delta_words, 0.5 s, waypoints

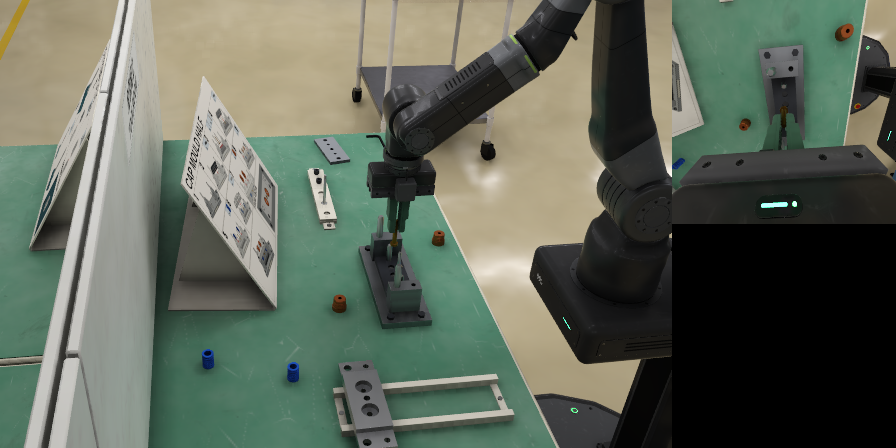R 142 782 1155, 0 100 1, 99 0 16, 6. Base. Camera 917, 2 56 83, 100 -4 0

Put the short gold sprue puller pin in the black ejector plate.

R right 5 down 56 near 11 tipaway 0 close 6 B500500500
